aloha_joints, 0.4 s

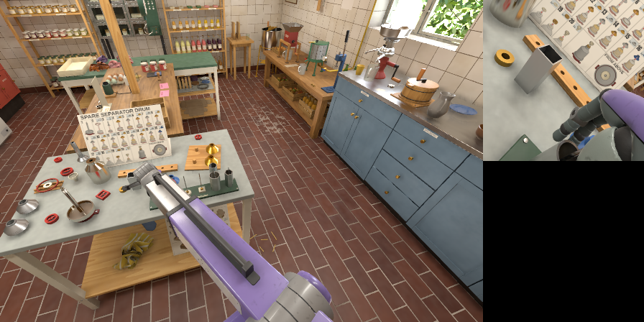R joints -9 85 141 -16 -50 24, 774 88 89, 0 -2 -100, 99 -16 0, 39, tips 14 19 122, 24 73 123, 6 73 123, -8 29 68, -17 31 59. Torso joints 686. Base. Camera 25 124 833, 61 -43 -67, -57 -82 0
[-0.154, 1.480, 0.141, -0.271, -0.875, 0.419, 0.42, 0.014, 0.019, 0.122, 0.024, 0.073, 0.123, 0.006, 0.073, 0.123, -0.008, 0.029, 0.068, -0.017, 0.031, 0.059, 0.686, 0.000, 0.000, 0.000]

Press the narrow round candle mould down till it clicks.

[-0.154, 1.492, 0.139, -0.268, -0.887, 0.415, 0.41, 0.015, 0.021, 0.122, 0.023, 0.074, 0.123, 0.006, 0.074, 0.123, -0.008, 0.031, 0.077, -0.018, 0.033, 0.069, 0.686, 0.000, 0.000, 0.000]
